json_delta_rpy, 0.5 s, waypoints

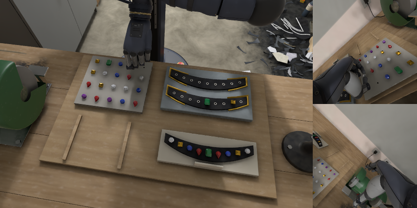R 452 -292 343, 0 0 -100, 100 0 0, 96, tips 15 -12 123, 21 106 124, 4 106 125, -13 107 122, -28 104 102. L 420 -36 64, 4 0 -100, -99 16 -4, 2, tips 18 -34 105, 18 -59 107, 7 -43 74, -10 -40 65, -21 -39 59. Camera 863 32 585, -50 0 -87, 0 100 0

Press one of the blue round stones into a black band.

{"right": {"position": {"x": -0.2, "y": 0.0, "z": 0.4}, "rotation": {"roll": 0.0, "pitch": -0.1, "yaw": 0.0}}, "left": {"position": {"x": -28.6, "y": -50.3, "z": -13.5}, "rotation": {"roll": 0.0, "pitch": 0.1, "yaw": 0.0}, "grip": 0.06, "thumb": {"thumb_x": -0.2, "thumb_y": 2.1, "thumb_z": 0.9}, "index": {"index_x": -0.7, "index_y": -2.4, "index_z": 0.8}, "middle": {"middle_x": -0.1, "middle_y": -0.1, "middle_z": 1.0}, "ring": {"ring_x": -0.2, "ring_y": 0.0, "ring_z": 0.8}, "little": {"little_x": 0.3, "little_y": -0.2, "little_z": 1.1}}}
